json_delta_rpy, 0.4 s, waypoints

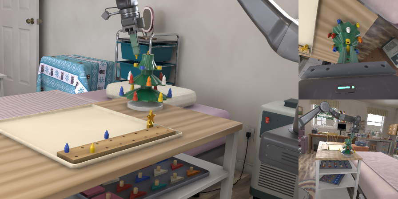R 715 103 999, -19 -16 -97, 63 -78 0, 10. Base. Camera -381 1074 1158, 70 -67 -22, -68 -73 6

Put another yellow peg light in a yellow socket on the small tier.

{"arm": {"position": {"x": -0.5, "y": 0.5, "z": -16.1}, "grip": 0.07}, "base": {"forward": 0.1, "left": 0.2, "turn_left": 0.0}}
